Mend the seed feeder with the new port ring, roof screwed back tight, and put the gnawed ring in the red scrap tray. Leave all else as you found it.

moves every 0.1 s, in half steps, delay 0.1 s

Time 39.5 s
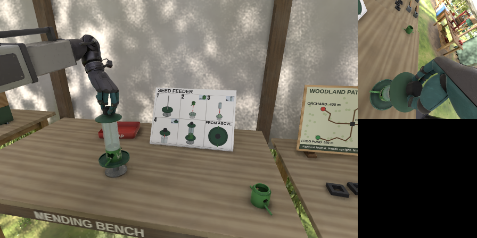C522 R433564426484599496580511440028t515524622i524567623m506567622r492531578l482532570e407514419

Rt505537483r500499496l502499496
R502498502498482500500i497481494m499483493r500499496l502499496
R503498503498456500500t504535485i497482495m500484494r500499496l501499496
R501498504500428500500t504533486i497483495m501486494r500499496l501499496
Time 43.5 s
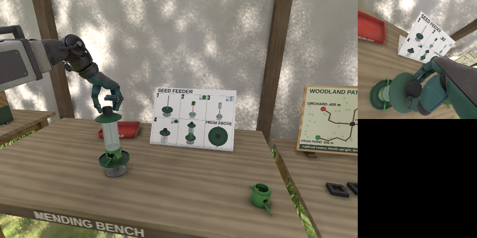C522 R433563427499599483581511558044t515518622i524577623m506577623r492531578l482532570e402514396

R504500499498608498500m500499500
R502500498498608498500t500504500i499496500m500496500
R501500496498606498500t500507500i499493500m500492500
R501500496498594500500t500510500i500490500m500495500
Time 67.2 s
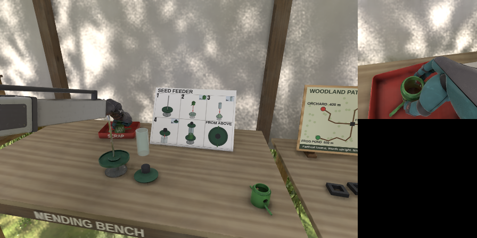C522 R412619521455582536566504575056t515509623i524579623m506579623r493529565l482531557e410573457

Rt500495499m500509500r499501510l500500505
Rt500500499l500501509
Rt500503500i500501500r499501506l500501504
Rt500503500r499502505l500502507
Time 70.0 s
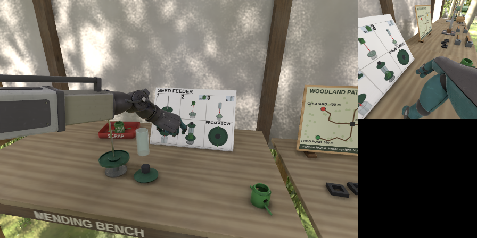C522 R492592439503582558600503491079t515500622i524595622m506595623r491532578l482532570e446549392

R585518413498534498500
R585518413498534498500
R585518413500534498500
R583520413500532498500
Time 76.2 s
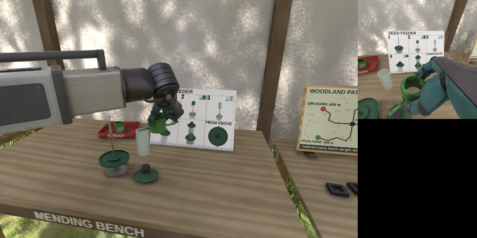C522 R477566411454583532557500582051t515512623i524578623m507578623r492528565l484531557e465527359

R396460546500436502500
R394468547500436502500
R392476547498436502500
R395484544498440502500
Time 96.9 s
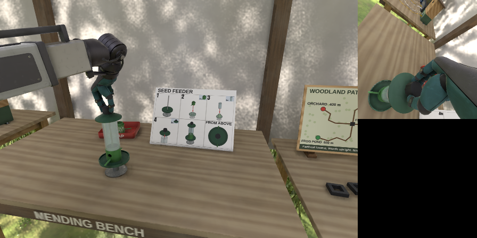C522 R431563427515599503428509568027t515521622i524563623m506563623r492528564l483531557e431514390

R503502503500612498500t504518496i498491498m500492497
R503502503500612498500t504519495i498490498m500491496
R503502503502612498500t504519495i498489497m500490496
R502502502500612498500t504518495
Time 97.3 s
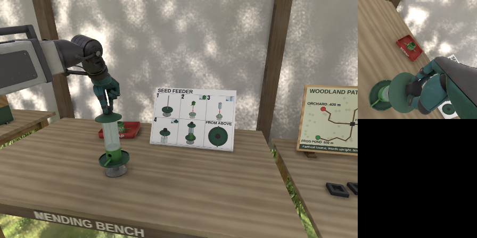C522 R432563427511599489512510599026t515522622i524564623m506563622r492528564l483531557e412515385

R502502502500612498500t503517496i499490498m499491497
R502500500499612496500t503516496m499492497
R502500500498614498500
R502502500498612498500t504515497i498491498
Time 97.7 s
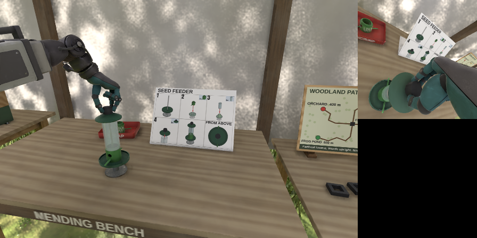C522 R433563427501599484575510566026t515523622i524564623m505563623r492528564l483531557e403514392

R502502498498612498500t504512497i498492498m500493497
R499502496498614498500t504511498i498494499m500495498
R499502496498610500500t503510498
R498502498498592500500i499494499
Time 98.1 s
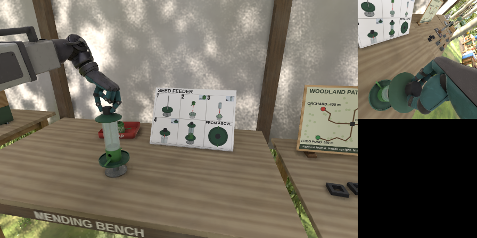C522 R433563426489599488599510489026t515522622i524564623m505563622r492528564l483531557e402514409

R498502498498568500500t502507499i499496499m500497499
R498502500498536500500t501503500i500499500m500499500r500500499
R498500502498510502500t501500500i500501500m500501500r500500499l499500500
R499500504498490502500t501500500r499500500l499500500
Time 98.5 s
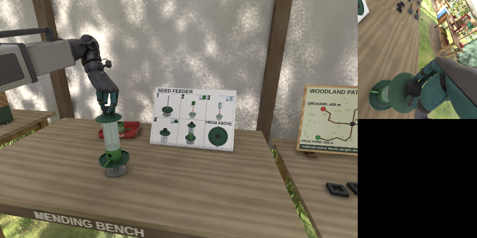C522 R433563425484599495581510442028t515521622i524564623m505563622r492528564l483531557e407514418

R499502504498474500500t500499500i500501500m500501500r499500500l501500500
R497502505500450500500i500501500r500500501l501500500
R497500507500426500500t500497500i500503500m500503500r501500500
R497500507500404500500t500494500i500511500m500510500r500500503l500500502
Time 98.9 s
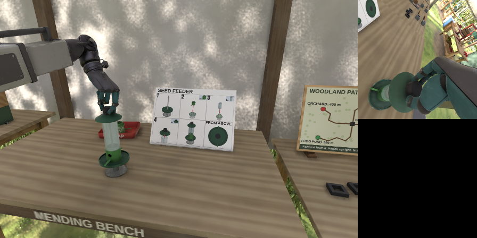C522 R433564426485598491591510459031t516520622i524567623m505565623r491528565l483531556e405514415

R495500507500390500500i499512499m501514499r500501506l500500508
R495500505502384500500t500497500i500508499m501509500l500501510
R495500505502382502500t500501500i500502499l500500506
R495500503502382502500t500503500r500502505l500500505
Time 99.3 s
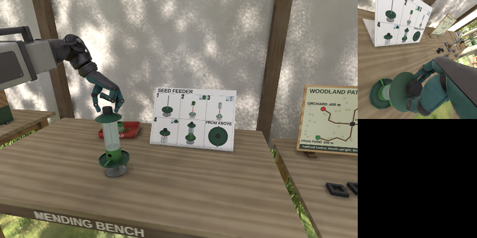C522 R433564427495598482593511535048t516515622i524578623m506577622r492529570l482531562e401514400

R495498503502382500500r499502505l500501506
R494498501502382500500
R494500501502382502500r500501503l500501502
R496500499503382503500l500501502
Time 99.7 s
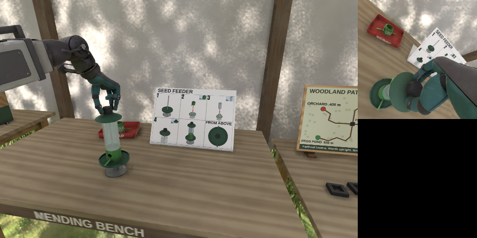C522 R432564427512598485522512597044t516518622i524577623m506577623r491531577l482532569e413514385

R496500499503382503500
R496500499500382502500
R498500498500382502500t499502500i500498500m500498500
R500500498499382504500t499505500i500495500m500495500
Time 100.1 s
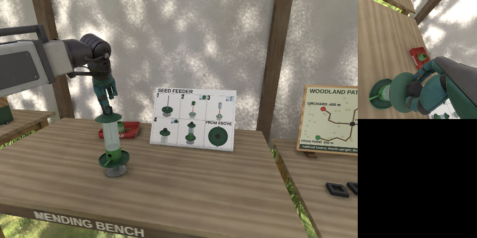C522 R431564427519598500439512578044t516518622i524577623m506577623r492532578l482532570e428514389

R500500498498386502500t500508499i500492500m500492500
R500500498498404502500t500505499i500491500m500495500
R500500498498428502500t500499499i500497500m500495500
R500500500498458502500t499499500i500497500m500496500
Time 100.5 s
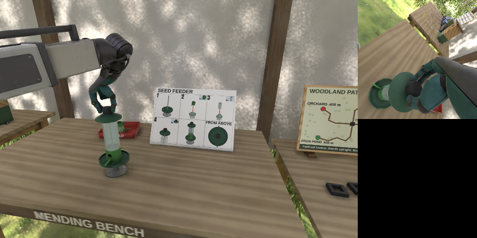C522 R431563426513598513402511515033t516521622i524568623m506570623r492532578l482532570e437514401

R498500502t500505499i499500500m500498499
Rt501519495i499493498m500493497r500499497l501499498
Rt503533488i498486496m499486494r500499496l501499496
R498500502498504500500t505540481i498482494m499482492r500499496l502499496
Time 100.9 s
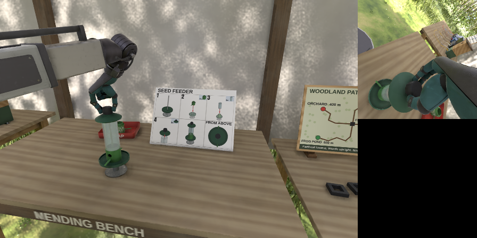C522 R431564426510598514401510503029t515522622i523567622m506566622r492532578l482532570e438514403

R497498503498526500500t505539482i498482495m499484493r500499496l502500496
R495498505500552500500i497481494m500484493r500499496l502500496
R495500505500580500500r500499496l501499496
R495500507500600498500t505536484i497483495m500486494r500499496l501499496
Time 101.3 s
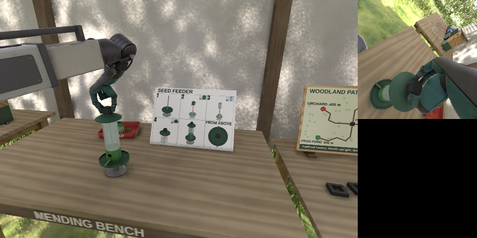C522 R431564427513599511403510521025t515525621i524566622m505564621r492530573l483531564e437514400

R495500507500610498500t504532487i498485496m499488495r500499496l500499496
R497500507502612500500t504529489i499487497m500490496r500499496
R499500506502612500500t503526490i499489497m500492497r500499496l500500498
R499500506502612498500t503523493i499490498m500493498r500499496l500501498
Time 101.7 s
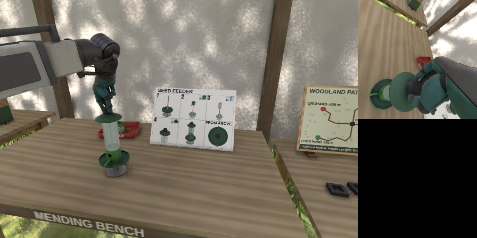C522 R432564427517599498445511583025t515524622i523566622m505564621r492529569l483530559e426514388

R501500506502612498500t503520494i498492498m500494498r500500496
R501500506502610498500t504519494i498493498
R503500505500610498500t504518494m500494498
R503500503500612498500t505519494r500500498
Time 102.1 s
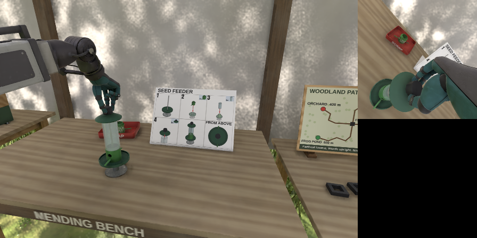C522 R432564427510598486524511596026t514524622i524566622m506565622r492528565l483531557e411515386

R505500503500612498500t505525492i499489498m500491497
R504500501500610498500t505529489i498486497m500489496
R504500499500612498500t505531488i498485496m500488495
R504500499498612498500t505529488i498486496
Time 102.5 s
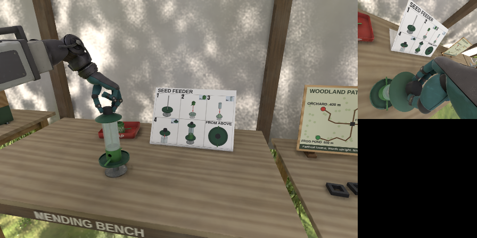C522 R433564427496598483587512548026t515524622i524566623m506565622r492528564l483531557e402514396

R502500500498612498500t504527490i498487496m500490496
R502500498498608498500t504525491i498489497m500491497
R502500498498592498500t504523492m500492497
R502500498498568500500t503517495i499492498m500494498
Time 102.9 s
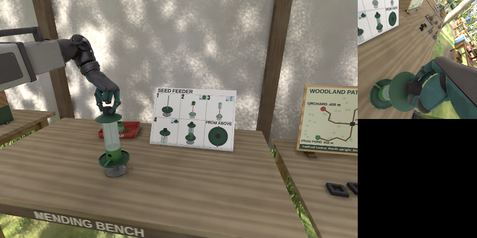C522 R432564426485599492592511462026t515525622i524566622m506565622r492528564l483531557e405514416

R502500500498538500500t501506498i500497499m500498499r500500499
R502500502498510500500t499500500i500501500m500501500r499500500
R500500502498488500500t500499500r499500500
R500500502500474500500i500501500m500501500r500500499
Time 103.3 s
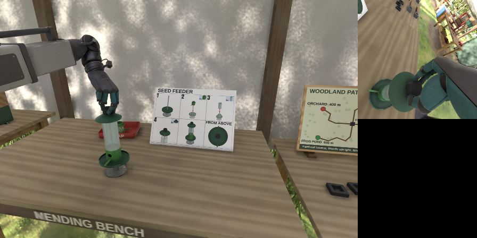C522 R432564426484598495581510442028t515523622i524566622m506565622r492528564l483531557e407514419

R501500504500450500500i500501500m500501500r501500500
R499500506500426500500t500498499i500503500m500503500
R497500507500404500500t500495499i500507500m500508500r500500503l500500504
R495500505500390500500t499495500i500508501m500509501r499499505l500500505
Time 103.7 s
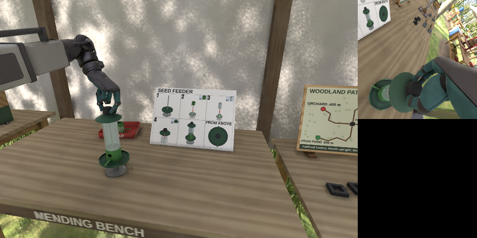C522 R433564426487598487598511483033t515521622i524569622m506568622r493528565l483531557e402514409

R495500505500384500500t500497501r499502509l499501509
R495500505502382502500t500500501r499502507l499501506
R495500503502382502500r499501504l500500503
R494500501502382500500m500501500r500501503l500501502
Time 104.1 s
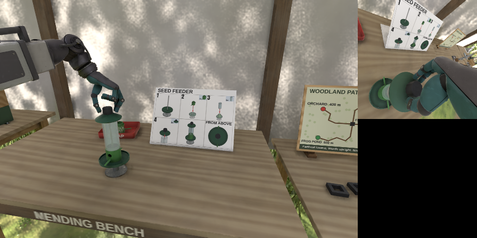C522 R432564427498598481583512554044t515517622i524576623m506576623r492530573l482531565e403514396

R494500501502384502500r500501504l500501505
R494500501502384502500
R494500501502382502500
R496500499503382503500
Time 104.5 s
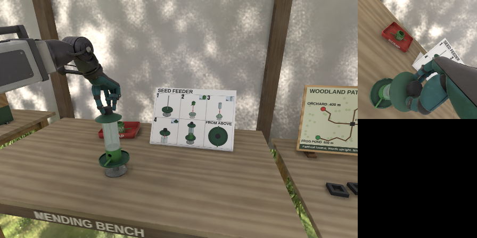C522 R432564427513598486511512599044t515518622i524576623m506577623r492531578l482532569e413514385

R498500498501384504500
R498500498500382502500t500503500i500493500m500498500
R498500498500382502500t500506500i500490500m500495500
R497500497499386504500m500492500
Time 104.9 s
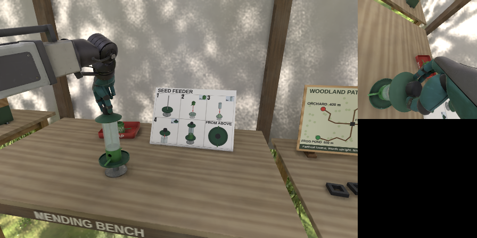C522 R431564427518598504424511564041t515519622i524573624m506576623r492531578l482532570e432514392

R500500498497404505500t500505499m500495500
R500502500498428502500t499500499m500495500
R498502502498460500500t500505498i499494499m500499499r500500499
Rt501519494i498487497m500492497r500500497l501499498
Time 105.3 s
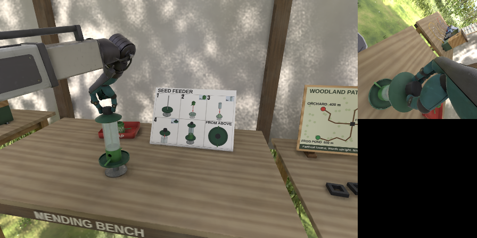C522 R431564426512598514401510510032t516522622i524567623m506569623r492531578l482532570e437514401

Rt503533488i497480495m499486494r500499496l501499496
Rt504540482i497477493m499483493r500499496l502499496
R498498502500504500500t504539483m499487495r500499496l502499496
R497498503500524500500t503537484r500499496l501500496
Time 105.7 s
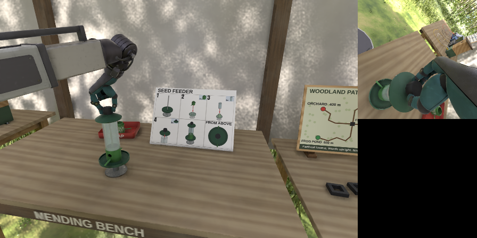C522 R431564426511599513401510504025t516524621i525564623m506564621r492530575l483531566e438514403

R497500505500550500500t503532487i496480494m500490496r500499496l501499496
R497500505500580500500t503526491i496484496m500494498r500499496l501499496
R497500507500600500500t504519495i496488497m500497499r500499496l501500496
R498500509500608500500t504514497i496491498m500499500r500499496l500500497
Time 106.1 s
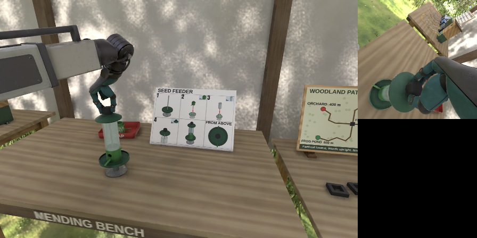C522 R431564427514599509408510538025t513524622i526564623m506564621r492529571l484530562e435514396

R500500508500610498500t505511497i497493498m500501500r500499496l500500498
R501500506500610498500t505509498i498494499m500502501r500500496l500500498
R503500505502610498500i499495499l500501500
R503500505502610498500t505513497i498492498m500499499l500501501
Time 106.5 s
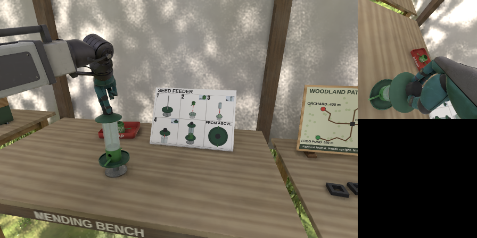C522 R431564427515599492474511596028t514522622i524564623m506566622r492528566l483530557e419515385

R503498503502610498500t505518495i498489497m500495498r500501498
R503498503500610498500t505520494i497487497m500494498l501500500
R505500503499610496500t505524493i497484496m500492498r500500497
R504500501499612496500t505525492i497483496m500492497
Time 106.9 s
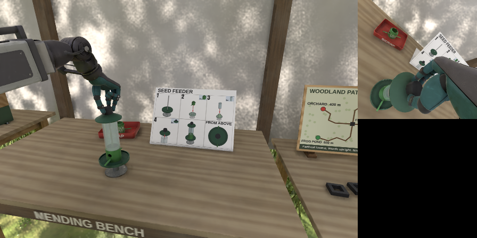C522 R432564427506599484543512589027t515524622i524565623m506566621r492529566l483531558e408515387

R504500499500610498500t505524492
R504500499498610498500t505522493i498485496m500494497
R503500497496612499500t505519494i498487497m500495498
R502500498496612499500t504517495i497488497m500496499
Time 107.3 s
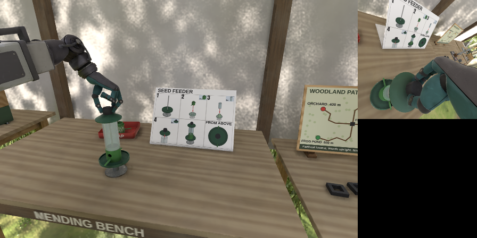C522 R433564427493599485595511529026t515524622i525564623m506565621r492528564l483531557e402514400

R501500496498608498500t504516495i497489497m500497499
R499500496498590498500t504515496
R500500498496568501500t503511497i499492498m500498499
R500500500496536501500t501504500i500497500m500499500r500500499
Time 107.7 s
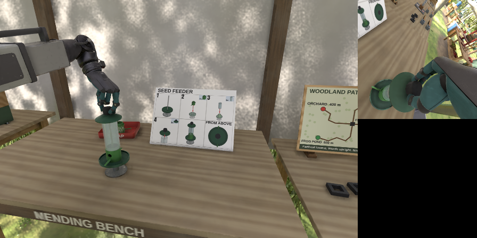C522 R433564426485599493589511455027t516524622i524565623m506565622r492528564l483531557e405514416

R500500500498508500500t499500500i500499500m500501500r500500499l499500500
R500500500498488500500t500499500i499500500r499500500l499500500
R500500502498472500500i499500500m500501500r499500500l501500500
R499500504500450500500t500499500i500501500m500501500r500500501l501500500
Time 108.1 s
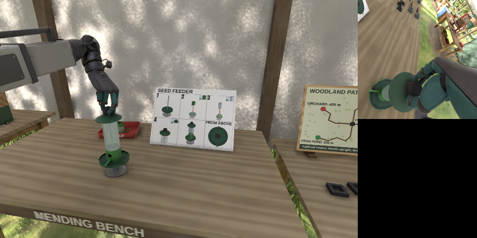C522 R433564426484598494583510445030t516522622i525566623m506566622r492528564l483531557e407514418

R497500507500426500500t499498500i500503500m500503500r501500500
R497500507500404500500t499494500i500512500m500507501r500500503l500500502
R495500507500390500500m500509501r499501505l499500506
R495500505502384500500t500498500i500507499r499501506l499501510
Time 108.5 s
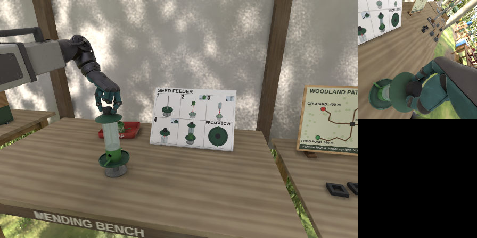C522 R433564426488598486599511493036t515519622i524570624m506570622r493528565l483531557e402514409

R495500503502382502500t500501499l500500506
R495500503502382502500t500502500r500502505l501500506
R495500503502382500500r500502505l500500505
R494500501502382500500r500501503
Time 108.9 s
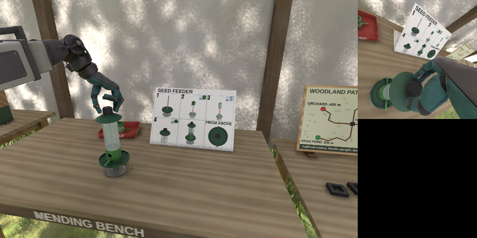C522 R432564427502598481570512571044t515517622i524577623m506576623r492530573l482531565e404515392

R494500501502382502500r499501503
R496500501502382502500l500501502
R496500499502382502500
R496500499501382504500
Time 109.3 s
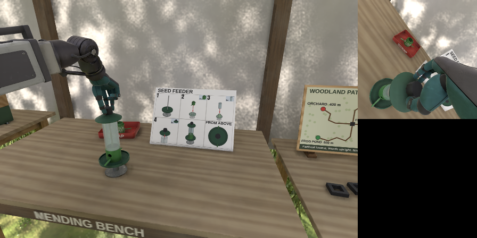C522 R431564427516598490490512599044t515518622i524577623m506576623r491531577l482531569e417515385

R498500498501382504500t500502500i499498500m500498500l500501501
R500500498500382502500t500506500i500495500m500495500
R500500498498386502500t500509500i500491500m500492500
R500500498498404502500t500505500i500491500m500495500
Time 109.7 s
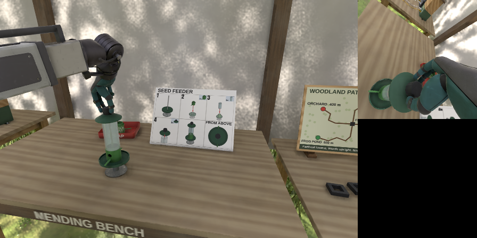C522 R431564427518598506418511556040t515520622i524575623m506575623r491532578l481532570e432514392

R500500500498428502500t500499499i500496500m500495500
R498500500498460502500t499502499i500501500m500499500
Rt500513497i499497500m500495499r500499498l501500499
Rt502527492i498490498m499490496r501499496l502499497
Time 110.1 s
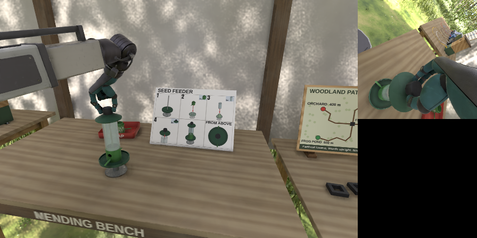C522 R431564426511598514401510506032t516521622i524568623m506568623r491532578l481532570e438514402

Rt504539483i498482495m499483492l502499496
R497500503498504500500t504536484m499485493r500499496l502500496
R495500505500524500500t504535485m500485494r500499496l502500496
R495500505500550500500t504534486m500486495r500499496l501499496
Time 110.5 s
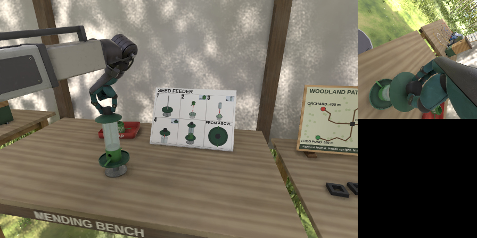C522 R431564426511599513401510508025t515525622i524566622m506565621r492531574l483531565e438514401

R495500505500580500500t503532487i497486496m500487495r500499496l501499496
R495500507500600500500t503528489i498488497m499489496r500499496l500499496
R496500509500608500500t503525491i498491498m499491497r500499496
R498500509502610498500t503522493i498492499m500493498r500499496l500500497
